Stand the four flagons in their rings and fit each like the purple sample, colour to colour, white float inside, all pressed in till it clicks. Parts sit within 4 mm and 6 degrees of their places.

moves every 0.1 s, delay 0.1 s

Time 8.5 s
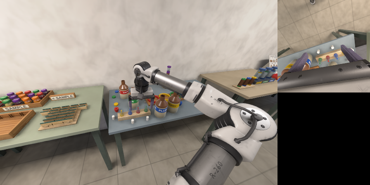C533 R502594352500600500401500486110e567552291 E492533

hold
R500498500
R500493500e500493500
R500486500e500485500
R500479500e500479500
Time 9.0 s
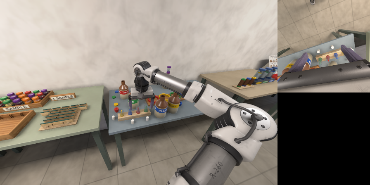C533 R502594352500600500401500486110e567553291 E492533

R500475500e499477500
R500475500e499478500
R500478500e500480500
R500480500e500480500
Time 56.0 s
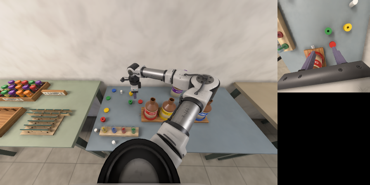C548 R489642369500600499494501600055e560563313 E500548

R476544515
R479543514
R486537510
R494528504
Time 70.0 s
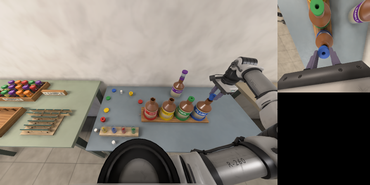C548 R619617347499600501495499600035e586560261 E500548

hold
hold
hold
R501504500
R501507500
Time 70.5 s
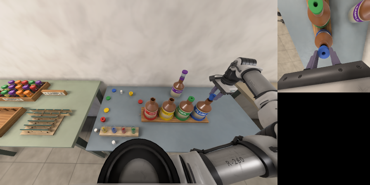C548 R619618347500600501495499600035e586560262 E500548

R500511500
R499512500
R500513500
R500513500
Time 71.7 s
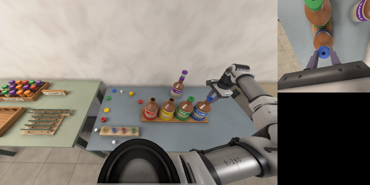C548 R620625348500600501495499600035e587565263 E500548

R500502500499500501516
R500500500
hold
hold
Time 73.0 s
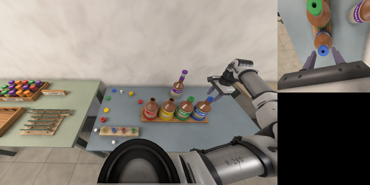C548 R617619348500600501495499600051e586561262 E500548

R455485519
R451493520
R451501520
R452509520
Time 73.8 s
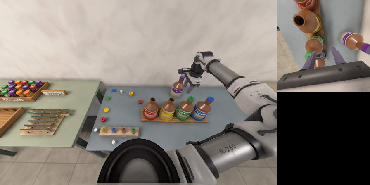C548 R578619363500600500495500600051e583557273 E500548

R456526518
R456526517
R455526518
R456525517
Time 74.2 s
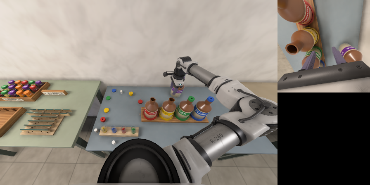C548 R559630371500600500495500600054e580561283 E500548

R455525517
R455524518
R454523518
R455522518
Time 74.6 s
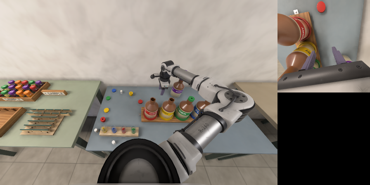C548 R540640378500600500495500600054e574566295 E500548

R454522518
R454521519
R454521518
R453520518
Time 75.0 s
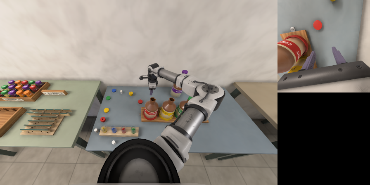C548 R521650386500600500495500600054e565572309 E500548

R453519519
R453518519
R453518519
R453517518
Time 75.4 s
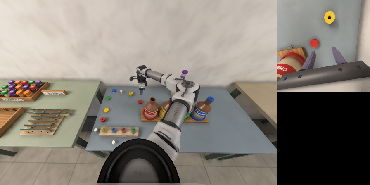C548 R501658394500600500495500600054e551578321 E500548

R455516518
R463513514
R473510510
R486506506
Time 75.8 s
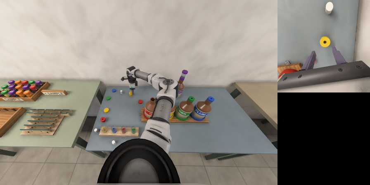C548 R482665401500600500495500600054e534583330 E500548

hold
hold
hold
R500506500
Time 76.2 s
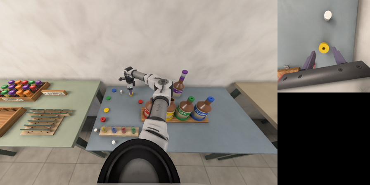C548 R478666403500600500495500600054e530585332 E500548

R500513501
R499516501
R499514500
R500512500
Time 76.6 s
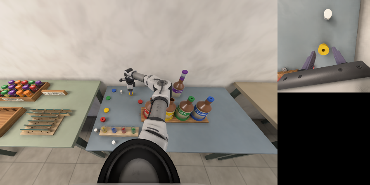C548 R478671403499600500495500600054e529587332 E500548

R501509500
R500505499
R500502499
hold
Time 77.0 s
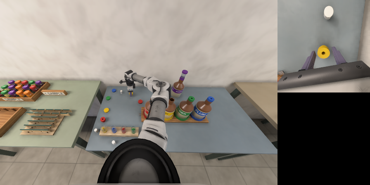C548 R478674403499600500495500600054e529589332 E500548

R500500500500500500473
hold
hold
hold
hold
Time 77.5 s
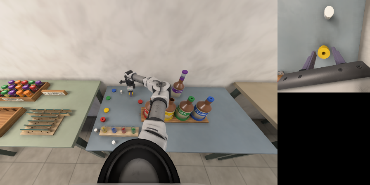C548 R478675403499600501495499600044e529589332 E500548

hold
hold
hold
R502493499
R506485496
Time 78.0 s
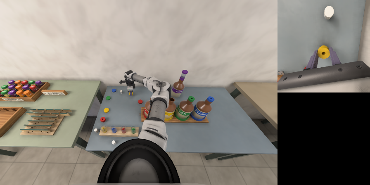C548 R478674403500600500495500600035e529589332 E500548

R516480489
R526478481
R533475477
R534471475
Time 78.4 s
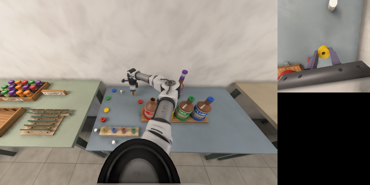C548 R486666397500600501495499600035e538584328 E500548

R534469475
R533466475
R532464477
R531463478
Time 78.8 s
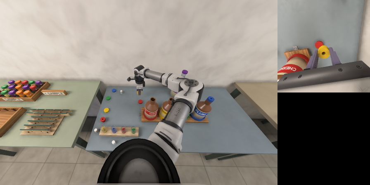C548 R501652386500600501495499600035e554574318 E500548

R529461479
R528459480
R527458481
R527459481
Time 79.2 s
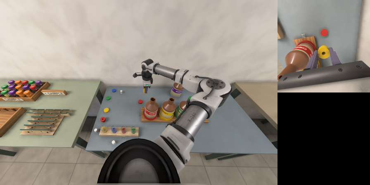C548 R513635378500600501495499600035e566564306 E500548

R527460480
R529462479
R533468476
R537475474
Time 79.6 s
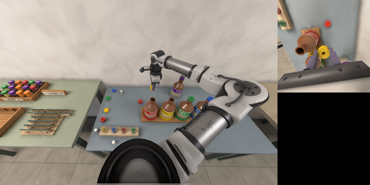C548 R525619369500600501495499600035e573554293 E500548

R540484472
R541493470
R542502470
R540508471
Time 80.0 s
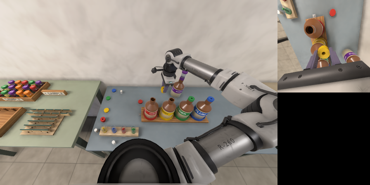C548 R542613356500600501495499600035e580551276 E500548

R532511477
R522510484
R511507492
hold
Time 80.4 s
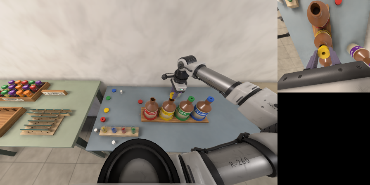C548 R554617348500600500495500600035e584553262 E500548

hold
hold
R500504499
R500508499
R500511499
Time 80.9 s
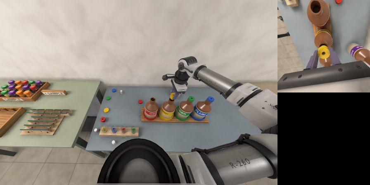C548 R555618347500600500495500600035e585554262 E500548

R500512500
R500513500
R499513500
R500513500
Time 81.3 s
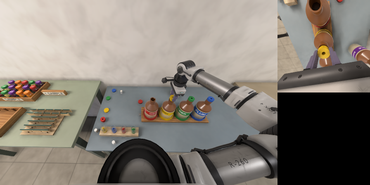C548 R555623347500600500495500600035e585556262 E500548

R500513500
R500516500
R500521500
R500522500
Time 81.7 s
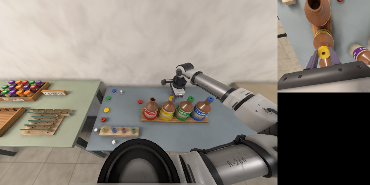C548 R555625348500600501495499600035e586558263 E500548

hold
hold
R500510500
R500501500499499501516
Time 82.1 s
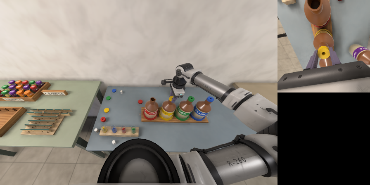C548 R555626348501600501495499600035e586558263 E500548

R500499500
hold
hold
hold
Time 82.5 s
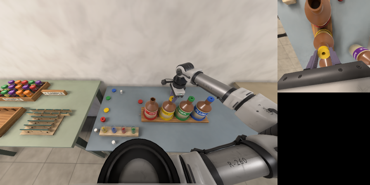C548 R555625347500600501494499600042e585557262 E500548

hold
hold
hold
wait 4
R500491500
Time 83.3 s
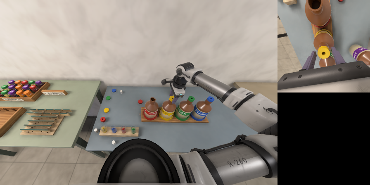C548 R555625347500600500494500600051e585557262 E500548

R496482500
R484479499
R469481499
R457484498
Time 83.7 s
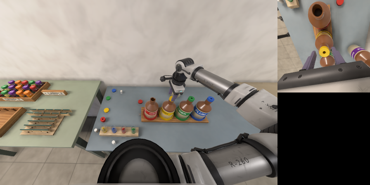C548 R550618347500600500494500600051e585554262 E500548

R450488498
R447497497
R447506496
R449516495
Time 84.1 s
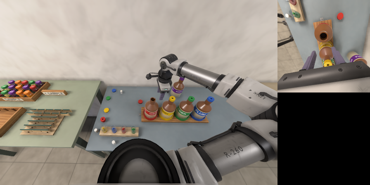C548 R529615346500600500494500600051e581549270 E500548

R451522495500500501503
R452526494
R453528494
R454529494
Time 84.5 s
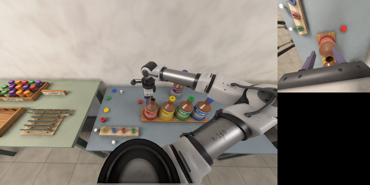C548 R508625343500600500494500600054e577550283 E500548

R454529494
R454529494
R453528494
R453527494
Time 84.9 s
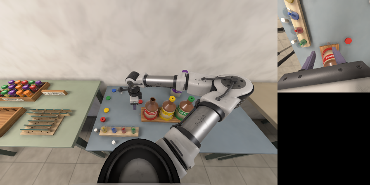C548 R489637340500600500494500600054e569555299 E500548

R453526494
R452525494
R451524494
R451524494
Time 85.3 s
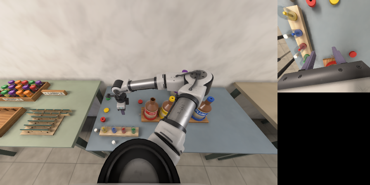C548 R468648338500600500494500600054e555561316 E500548

R451523494
R451521494
R451521494
R450520495
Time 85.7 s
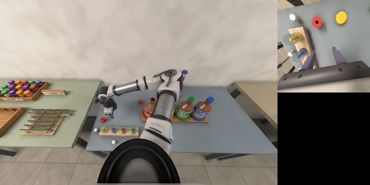C548 R447658335500600500494500600054e536569329 E500548

R452519494
R461515495
R472511497
R485506499
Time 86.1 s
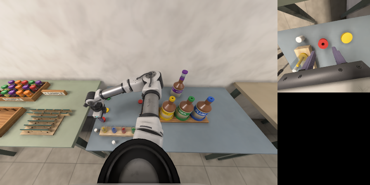C548 R429665333500600500494500600054e516576336 E500548

hold
hold
R501500500
R500501500
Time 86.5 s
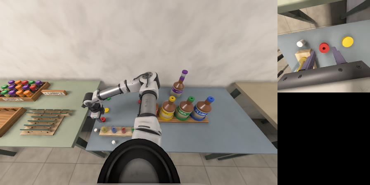C548 R426666333499600500494500600054e512578337 E500548

R500507500
R501513501
R501516501
R500514500
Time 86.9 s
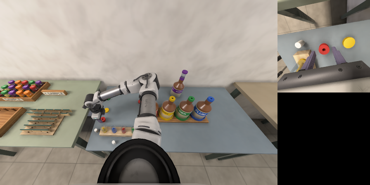C548 R427670333499600500494500600054e512579337 E500548

R500512500
R500509500
R500505500
hold
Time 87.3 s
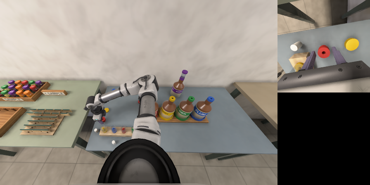C548 R427675333499600500494500600054e511582337 E500548

hold
R500500500500500499472
hold
R500500500500500500500
hold
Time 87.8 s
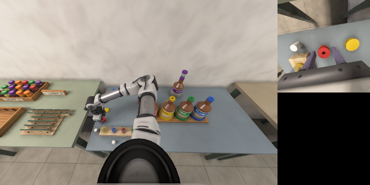C548 R427675333500600500494500600046e511582337 E500548

hold
hold
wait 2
R503493501
R508485501
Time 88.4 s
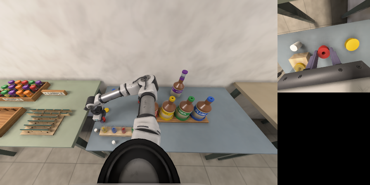C548 R427675333500600500494500600036e511582337 E500548

R520480503e525490496
R533479505e536487493
R542476506
R544473506
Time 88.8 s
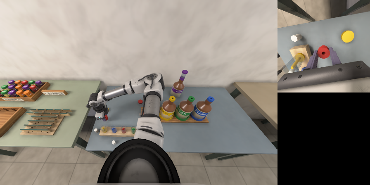C548 R435667334499600500494500600036e521578335 E500548

R544470506
R542468507
R540466506
R539463506
